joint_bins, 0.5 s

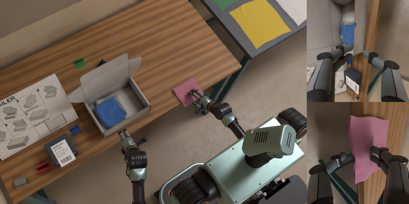R joints -18 -6 104 5 -39 -10, 482 -183 789, 73 10 -67, 68 0 74, 54, tips 0 -36 146, 12 35 146, -12 36 146. L joints -17 39 138 28 -72 26, 449 271 977, 64 -15 -76, -76 1 -65, 22, tips 0 21 145, 12 -19 147, -12 -19 146. Torso joints 761. Base. Camera 73 474 2476, 28 -25 -93, -55 -83 6

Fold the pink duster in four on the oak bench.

132 129 125 128 127 129 106 128 128 128 128 127 129 128 127 129 128 128 128 128 128 128 46 128 128 128 128 128 128 128 128 128 128 128 128 128
